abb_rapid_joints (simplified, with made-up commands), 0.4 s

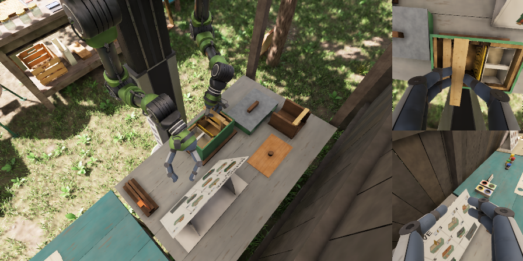R joints -1 -20 138 0 -54 114, 490 -295 406, 58 -58 -58, -70 -71 0, 37, tips 0 -28 145, 12 27 147, -12 27 147. L joints -28 -27 125 31 -79 119, 272 68 204, 1 7 -100, 4 -100 -7, 16, tips 0 17 144, 12 -16 146, -12 -16 146. Torso joints 831. Base. Camera 740 -409 1090, -43 32 -84, 68 73 -6
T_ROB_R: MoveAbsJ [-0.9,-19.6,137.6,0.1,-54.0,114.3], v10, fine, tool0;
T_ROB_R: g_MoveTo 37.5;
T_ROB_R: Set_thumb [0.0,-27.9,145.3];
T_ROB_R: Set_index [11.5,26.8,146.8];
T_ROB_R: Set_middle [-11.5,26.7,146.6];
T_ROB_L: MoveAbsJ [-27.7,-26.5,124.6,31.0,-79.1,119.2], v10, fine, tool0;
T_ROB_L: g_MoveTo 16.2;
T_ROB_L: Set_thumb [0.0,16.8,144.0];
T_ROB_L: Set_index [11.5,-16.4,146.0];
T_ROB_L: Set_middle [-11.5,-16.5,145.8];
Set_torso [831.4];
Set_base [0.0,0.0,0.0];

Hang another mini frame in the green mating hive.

T_ROB_R: g_MoveTo 37.4;
T_ROB_R: Set_thumb [0.0,-27.9,145.2];
T_ROB_R: Set_index [11.5,26.7,146.7];
T_ROB_R: Set_middle [-11.5,26.5,146.5];
T_ROB_L: MoveAbsJ [-27.4,-26.6,117.3,32.1,-72.8,115.0], v150, fine, tool0;
T_ROB_L: g_MoveTo 1.2;
T_ROB_L: Set_thumb [0.0,-0.3,137.0];
T_ROB_L: Set_index [11.5,-0.6,140.0];
T_ROB_L: Set_middle [-11.5,-0.7,139.8];
Set_base [-0.2,0.2,0.0];
